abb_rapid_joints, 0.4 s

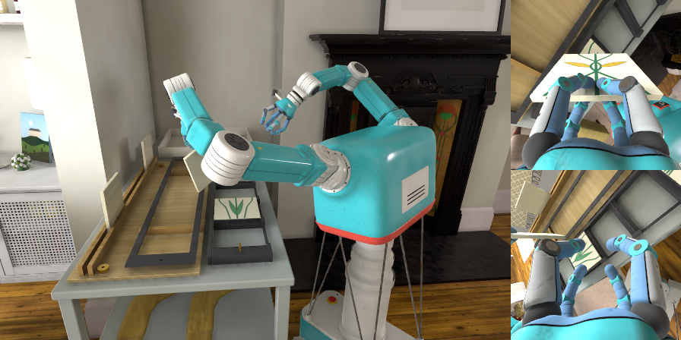R joints 136 36 -81 103 -86 52 56, 428 124 270, 40 57 -72, -47 -55 -69, 42, tips 0 -27 123, 27 0 123, 0 28 123, -27 0 123. L joints 134 113 -98 101 -50 95 -19, 405 435 257, 17 -40 -90, 73 -56 39, 10, tips 0 11 122, 12 0 122, 0 -13 123, -13 0 123. Torso joints 237. Base. Camera -424 978 562, 68 -63 -36, -68 -73 0
T_ROB_R: MoveAbsJ [136.2,36.4,-80.7,103.4,-85.6,52.4,56.0], vmax, fine, tool0;
T_ROB_R: g_MoveTo 41.6;
T_ROB_R: Set_thumb [0.0,-27.4,122.9];
T_ROB_R: Set_index [27.3,0.0,122.8];
T_ROB_R: Set_middle [0.0,27.6,123.0];
T_ROB_R: Set_ring [-27.3,0.0,122.8];
T_ROB_L: MoveAbsJ [133.7,113.5,-98.2,101.1,-50.1,94.7,-19.0], vmax, fine, tool0;
T_ROB_L: g_MoveTo 10.5;
T_ROB_L: Set_thumb [0.0,10.8,121.5];
T_ROB_L: Set_index [11.8,0.0,121.7];
T_ROB_L: Set_middle [0.0,-13.1,122.5];
T_ROB_L: Set_ring [-12.8,0.0,123.0];
Set_torso [236.8];
Set_base [0.0,0.0,0.0];

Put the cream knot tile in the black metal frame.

T_ROB_R: MoveAbsJ [138.9,34.4,-77.0,104.3,-88.2,46.4,72.5], vmax, fine, tool0;
T_ROB_R: g_MoveTo 42.1;
T_ROB_R: Set_thumb [0.0,-27.1,123.0];
T_ROB_R: Set_index [27.7,0.0,122.9];
T_ROB_R: Set_middle [0.0,27.9,123.1];
T_ROB_R: Set_ring [-27.8,0.0,122.8];
T_ROB_L: MoveAbsJ [143.7,108.7,-109.7,107.6,-35.6,79.5,-30.3], vmax, fine, tool0;
T_ROB_L: g_MoveTo 0.0;
T_ROB_L: Set_thumb [0.0,-17.1,99.6];
T_ROB_L: Set_index [-25.8,1.0,86.0];
T_ROB_L: Set_middle [-1.0,25.9,83.5];
T_ROB_L: Set_ring [26.9,1.0,84.2];
Set_base [-0.1,0.0,0.0];
